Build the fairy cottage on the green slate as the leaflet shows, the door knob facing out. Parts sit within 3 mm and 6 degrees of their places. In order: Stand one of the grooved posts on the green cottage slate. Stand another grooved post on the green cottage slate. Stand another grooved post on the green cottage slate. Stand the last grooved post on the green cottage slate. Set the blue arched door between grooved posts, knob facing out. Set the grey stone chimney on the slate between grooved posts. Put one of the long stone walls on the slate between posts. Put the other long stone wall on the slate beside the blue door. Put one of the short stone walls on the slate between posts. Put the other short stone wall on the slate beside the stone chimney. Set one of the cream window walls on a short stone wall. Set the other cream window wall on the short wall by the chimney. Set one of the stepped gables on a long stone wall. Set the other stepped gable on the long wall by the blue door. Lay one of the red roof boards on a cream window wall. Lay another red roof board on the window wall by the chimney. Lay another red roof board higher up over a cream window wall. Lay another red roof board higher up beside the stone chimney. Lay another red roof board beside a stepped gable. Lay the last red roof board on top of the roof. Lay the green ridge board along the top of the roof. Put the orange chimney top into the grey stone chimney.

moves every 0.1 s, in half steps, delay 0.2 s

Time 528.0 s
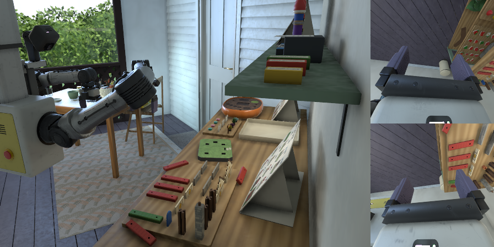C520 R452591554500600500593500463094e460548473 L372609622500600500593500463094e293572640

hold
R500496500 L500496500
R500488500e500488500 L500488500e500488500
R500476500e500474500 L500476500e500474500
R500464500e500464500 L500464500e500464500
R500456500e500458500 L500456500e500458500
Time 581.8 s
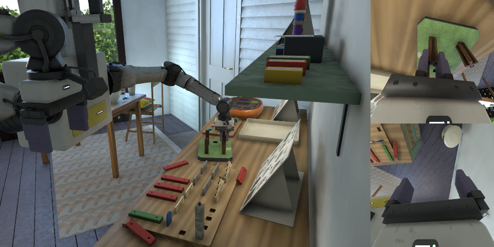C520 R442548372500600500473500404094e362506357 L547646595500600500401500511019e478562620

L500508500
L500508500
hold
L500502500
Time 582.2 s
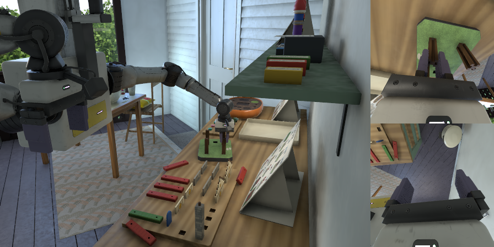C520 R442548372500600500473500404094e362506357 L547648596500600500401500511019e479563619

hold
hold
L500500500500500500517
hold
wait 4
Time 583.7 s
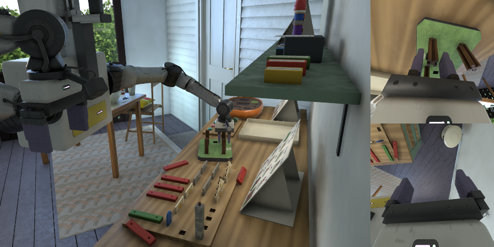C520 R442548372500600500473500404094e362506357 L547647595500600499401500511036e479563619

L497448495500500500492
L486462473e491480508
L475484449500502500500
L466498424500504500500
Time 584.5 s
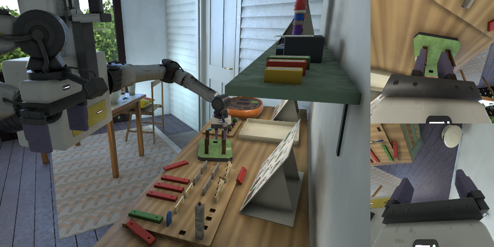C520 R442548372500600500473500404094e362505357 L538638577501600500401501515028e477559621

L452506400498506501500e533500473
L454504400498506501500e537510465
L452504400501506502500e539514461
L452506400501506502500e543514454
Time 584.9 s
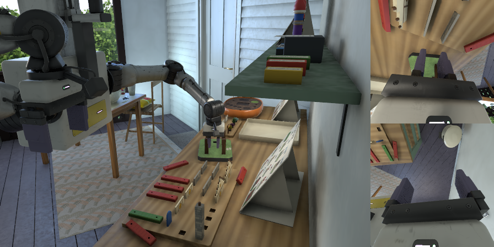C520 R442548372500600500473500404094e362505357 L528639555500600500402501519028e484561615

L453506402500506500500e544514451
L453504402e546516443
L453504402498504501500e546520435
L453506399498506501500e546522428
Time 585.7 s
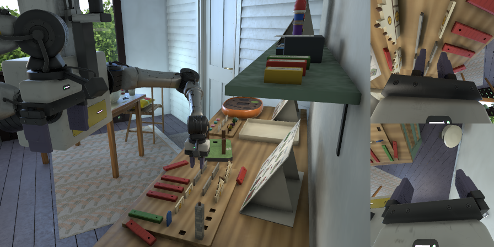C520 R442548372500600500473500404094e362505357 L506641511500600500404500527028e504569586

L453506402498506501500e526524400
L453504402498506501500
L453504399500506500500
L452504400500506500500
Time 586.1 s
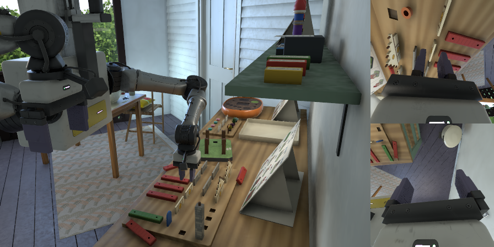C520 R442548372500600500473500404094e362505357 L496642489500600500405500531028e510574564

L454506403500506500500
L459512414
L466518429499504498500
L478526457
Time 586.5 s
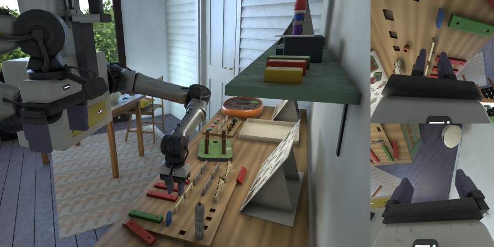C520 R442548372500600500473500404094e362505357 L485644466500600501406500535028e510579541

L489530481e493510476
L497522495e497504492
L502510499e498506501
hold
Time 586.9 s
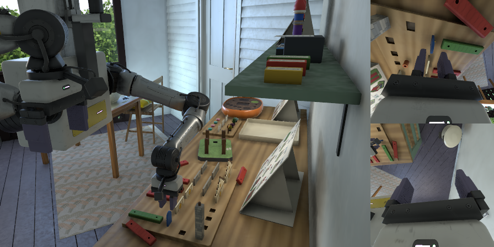C520 R442548372500600500473500404094e362505357 L481649459501600500407500536028e508582534

hold
L500500500
hold
hold
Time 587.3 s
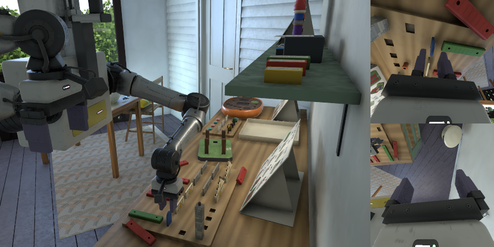C520 R442548372500600500473500404094e362505357 L481650459501600500407501536028e508583534

L501510502
L502520503500498500500
L501530504
L499534503
L500526500
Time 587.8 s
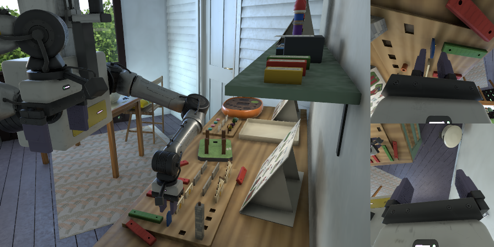C520 R442548372500600500473500404094e362505357 L482655460501600500407501536028e507585534

L500512500
hold
L500500500
L500500500500500500472
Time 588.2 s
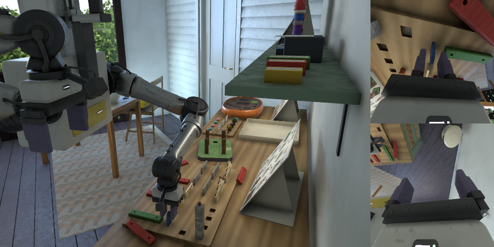C520 R442548372500600500473500404094e362505357 L482658460500600500407500536028e507587534

hold
hold
hold
hold
hold
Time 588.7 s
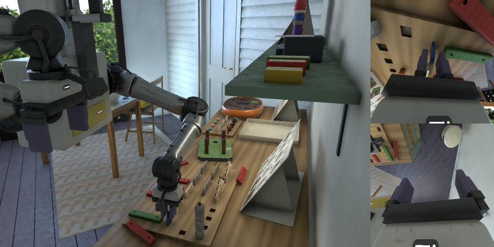C520 R442548372500600500473500404094e362505357 L482658460500600500407500536012e507587534

hold
hold
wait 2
L500490500
L500476500
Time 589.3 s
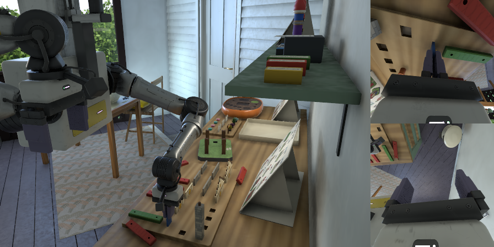C520 R442548372500600500473500404094e362505357 L482658460500600500407500536005e507587534

L500460500
L501452502501498502500
L506452513501492502500
L512458525500484500500
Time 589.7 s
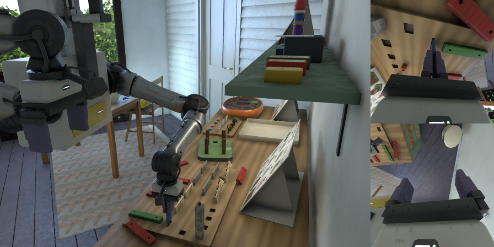C520 R442548372500600500473500404094e362505357 L482649460500600500406500534005e508583535

L518472541500474500500
L522484550500468500500e507486556
L524490554500466500500
L525492555500464500500
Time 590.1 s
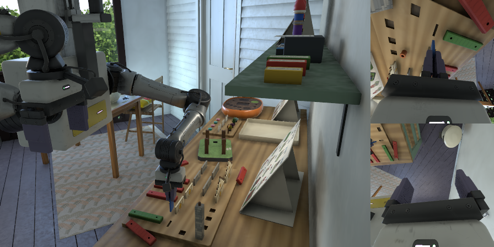C520 R442548372500600500473500404094e362505357 L485643468500600500402500518005e510580545

L525494555500464500500
L525494555500464500500
L525494555501464502500
L525494555501464502500
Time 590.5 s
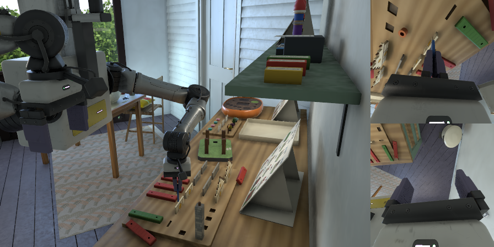C520 R442548372500600500473500404094e362505357 L491641481500600499400500490005e509579559

L525494555500464500500
L525494555500464500500
L525494555500464500500e486488558
L525494555502464499500e486484558
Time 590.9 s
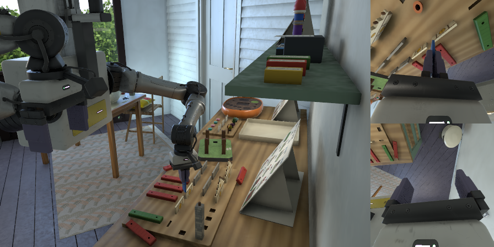C520 R442548372500600500473500404094e362505357 L497640494500600500408499460005e507578573

L526492557502464499500
L525492555500464500500
L525494555500464500500
L525494555500464500500
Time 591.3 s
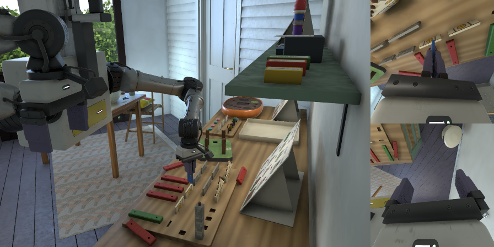C520 R442548372500600500473500404094e362505357 L502638505500600500421500439005e503575585

L524494556500464500500
L525492555500464500500
L525492555500464500500
L525494555500464500500
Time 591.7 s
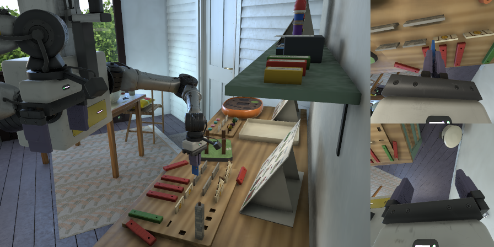C520 R442548372500600500473500404094e362505357 L508637518500600500441500420005e497573597

L525494555500464500500e473482542
L525494555500464500500e475478538
L525492555502464499500e475484534
L525492555500464500500
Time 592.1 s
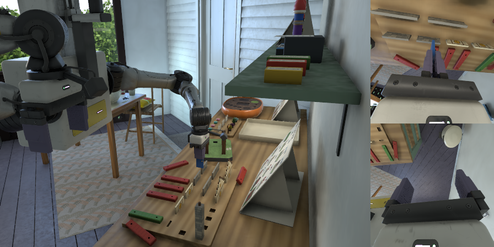C520 R442548372500600500473500404094e362505357 L514636530500600499465500406005e491569606

L525494555500464500500
L526494557500464500500
L525492555500464500500
L525492555500464500500
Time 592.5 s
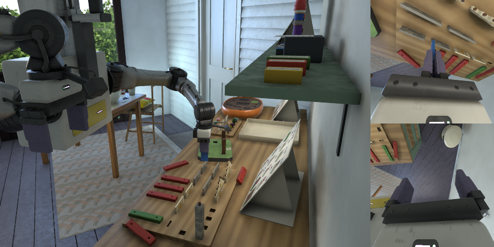C520 R442548372500600500473500404094e362505357 L519634542500600500492500400005e485567613

L525494555500464500500
L525494555500464500500
L525494555502464499500
L525494555502464499500
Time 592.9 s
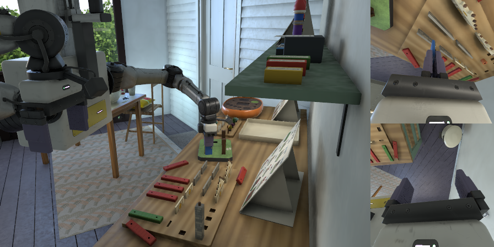C520 R442548372500600500473500404094e362505357 L526632556500600500524500403005e479565619

L525492555500466500500
L525492555500464500500
L525494555500464500500
L525494555500464500500
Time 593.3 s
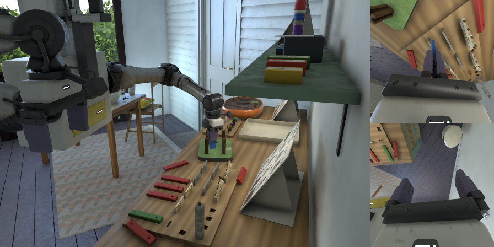C520 R442548372500600500473500404094e362505357 L531631568500600500549500413005e475563622

L526492557500464500500
L525492555500464500500
L525494555500464500500
L525494555502464499500e496486505
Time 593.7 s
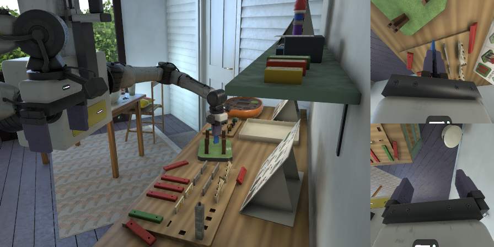C520 R442548372500600500473500404094e362505357 L536629579500600499569500427005e472562625

L525494555502464499500e495492503
L526496557500464500500e497498502
L523502555500464500500
L525500555502464499500
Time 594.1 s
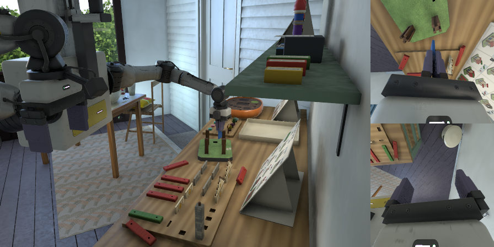C520 R442548372500600500473500404094e362505357 L542629593500600500588500452005e471560625

L525500555500464500500
L524502554500466500500
L523508552500468500500
L521518546500470500500
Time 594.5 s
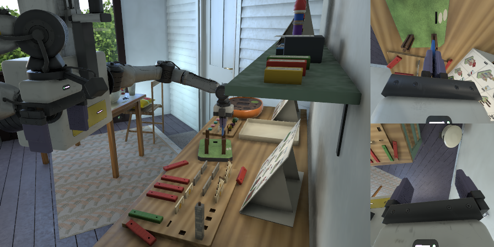C520 R442548372500600500473500404094e362505357 L547629603500600500597500474005e471561625

L515534529502480499500
L505550511
L499556503
L500554500500500500500
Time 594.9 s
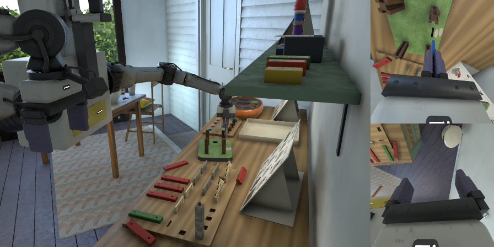C520 R442548372500600500473500404094e362505357 L550636610500600500599500489005e474564623

L502552499
L500550500
L499540498
L500526500
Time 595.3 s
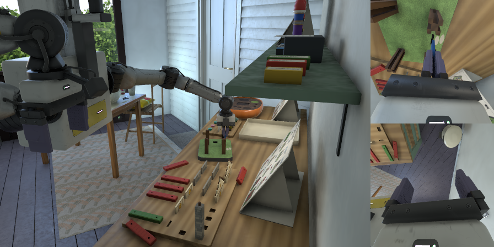C520 R442548372500600500473500404094e362505357 L550649610500600500599500489005e476568620

L500516500
L500508500
Le506494498
L500500500
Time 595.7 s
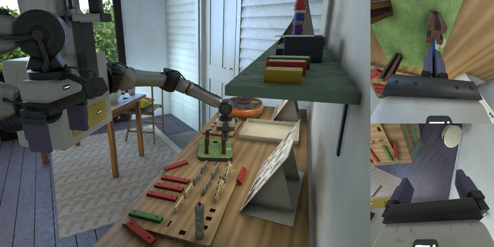C520 R442548372500600500473500404094e362505357 L550652610500600500599500489005e477570619

hold
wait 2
L500502500
L502504499
L502508499
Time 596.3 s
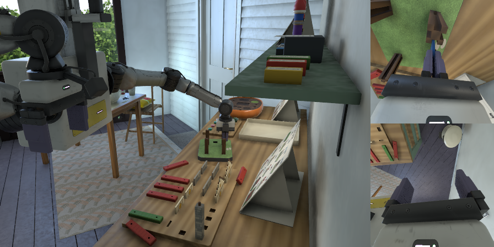C520 R442548372500600500473500404094e362505357 L550652610500600500599500489005e478569619

L503510501
L501510502
L500508500
L500512500
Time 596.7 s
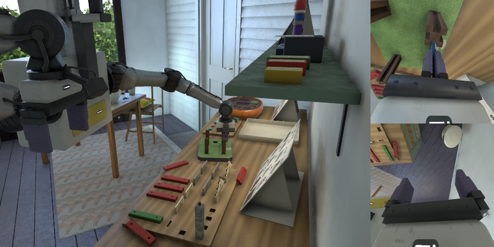C520 R442548372500600500473500404094e362505357 L551654610500600500599500489005e478570618

L499516498
L497520499
L499502498500500500500
L497502499
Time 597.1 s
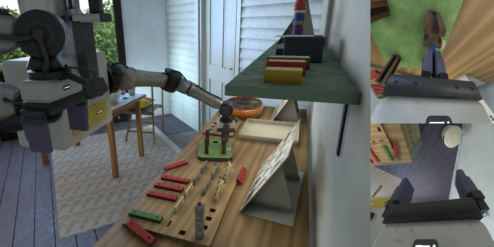C520 R442548373500600500473500404094e362505357 L551654610500600500599500489005e479570618

hold
hold
hold
hold
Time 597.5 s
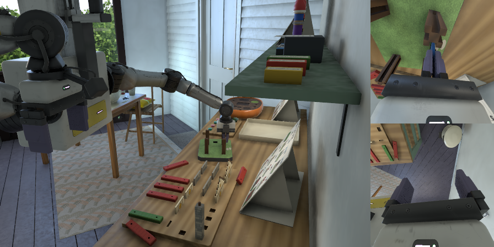C520 R442548372500600500473500404094e362505357 L551654610500600499599500489005e478570618

L498496501
L498490501
L498488501
L500492500
hold
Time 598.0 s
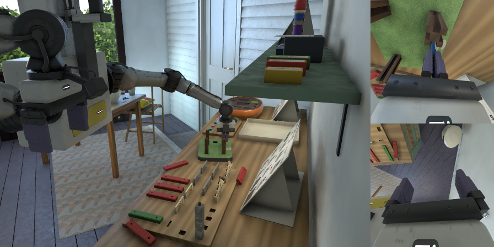C520 R442548372500600500473500404094e362505357 L551652610500600500599500489005e478570619

hold
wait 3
L500502500
L500504500
L500508500
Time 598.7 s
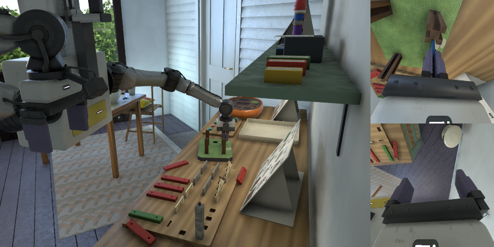C520 R442548372500600500473500404094e362505357 L551652610500600500599500489005e478570619

L500510500
L500510500
L500510500
L500510500
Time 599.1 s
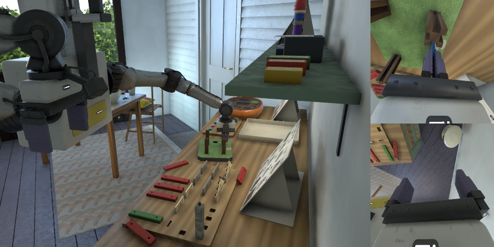C520 R442548372500600500473500404094e362505357 L551654610499600500599500489005e478570618

L500510500
L500510500
L500508500
L500506500
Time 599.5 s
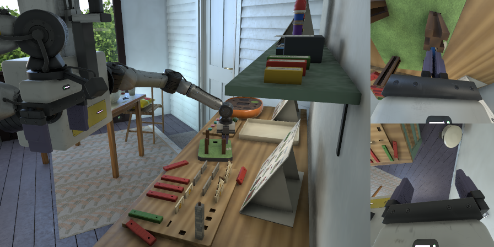C520 R442548372500600500473500404094e362505357 L551656610500600500599500489005e479572617

hold
hold
L500502500502500499517
hold
hold
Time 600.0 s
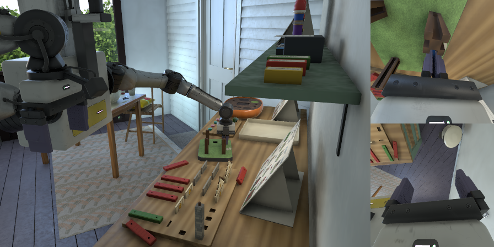C520 R442548372500600500473500404094e362505357 L551657610500600500599500489005e479572617

hold
hold
hold
hold
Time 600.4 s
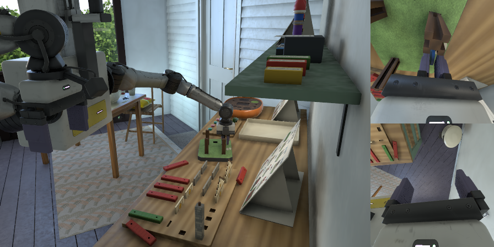C520 R442548372500600500473500404094e362505357 L551657610500600500599500489022e479572617

hold
L500488500
L500474500
L501454502
L499438498500502500518
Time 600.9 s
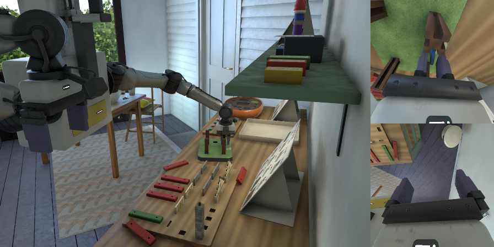C520 R442548372500600500473500404094e362505357 L551654610500600500599500489022e478571618

L493434478500508500500
L487442453498514501500
L481462426498522501500
L478480406500530500500e504486499
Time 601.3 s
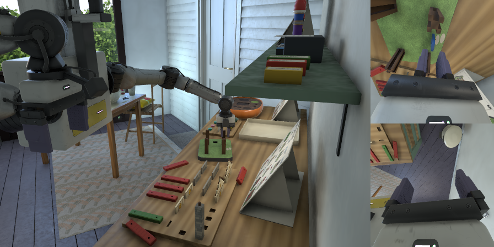C520 R442548372500600500473500404094e362505357 L549641605500600500599500483025e475565622

L475490396500534500500e510494493
L473490393498532501500e514504488
L471492394498532501500e519504485
L473490393500534500500
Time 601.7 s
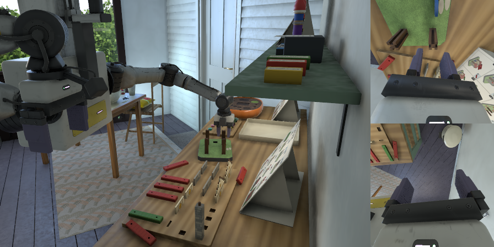C520 R442548372500600500473500404094e362505357 L545637586500600500593500463040e476564621

L474488394500534500500
L473488393500534500500
L473490393500534500500
L473490393498532501500e543508456
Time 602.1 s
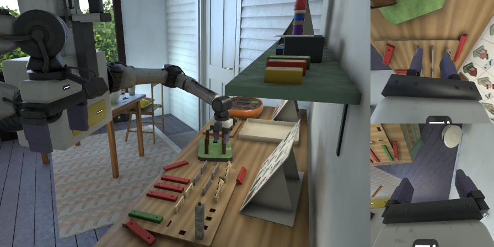C520 R442548372500600500473500404094e362505357 L538635560501600500579500438040e482566616

L473490395498532501500e545502453
L473488395500534500500e547508444
L474488394500534500500e546512440
L473490393498532501500e546510435
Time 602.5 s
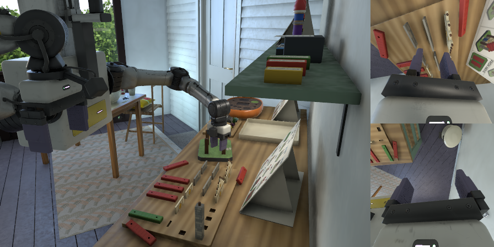C520 R442548372500600500473500404094e362505357 L532633539500600500563500422040e492567605

L473490395500532500500
L471490394500534500500
L473490393500534500500
L473488393500532500500
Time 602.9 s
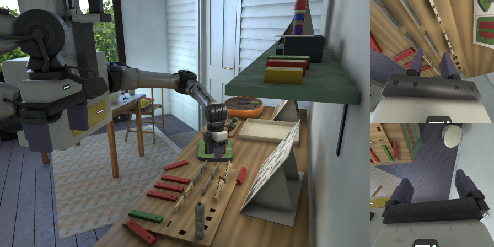C520 R442548372500600500473500404094e362505357 L526630516500600500541500409040e502570590

L474488394500532500500e535500409
L473488393498534501500e531494407
L473488393498534501500
L473488395500534500500
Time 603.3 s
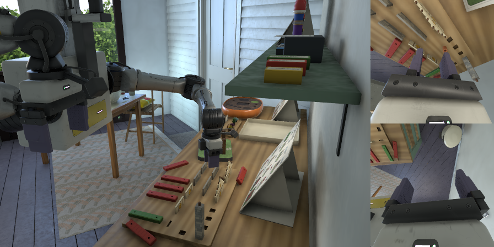C520 R442548372500600500473500404094e362505357 L520628492500600500517500401040e509570570

L471490394500534500500
L473490393500532500500
L473488393500532500500
L474490397500532500500e495490397
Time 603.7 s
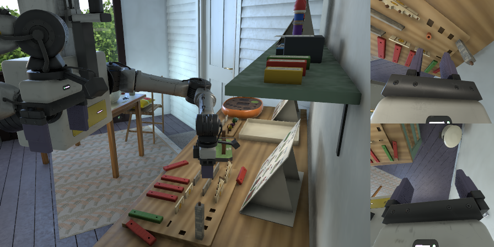C520 R442548372500600500473500404094e362505357 L514625466500600500488500401040e512571547

L476498408499530498500
L481506421499526498500
L486518451498516501500
L493526478
